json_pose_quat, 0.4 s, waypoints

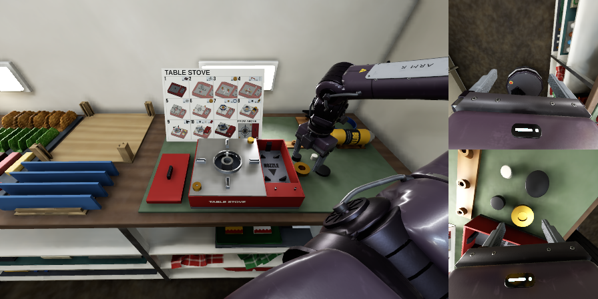R 308 -535 84, 1 0 -100, -99 12 -1, 78. L 354 447 163, 0 0 -100, 71 -71 0, 110. Base. Head -36 43. Camera 120 -49 539, 59 -43 -68, -59 -81 0
{"right": {"position": [0.308, -0.535, 0.084], "rotation": [0.004, -0.663, 0.748, -0.001], "gripper": 0.078}, "left": {"position": [0.354, 0.447, 0.163], "rotation": [0.002, -0.924, -0.383, 0.002], "gripper": 0.110}, "base": [0.000, 0.000, 0.000], "head": [-0.627, 0.751]}

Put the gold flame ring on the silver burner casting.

{"right": {"position": [0.309, -0.538, 0.036], "rotation": [0.000, -0.669, 0.743, 0.001]}, "left": {"position": [0.354, 0.448, 0.162], "rotation": [0.001, -0.924, -0.384, 0.001]}}
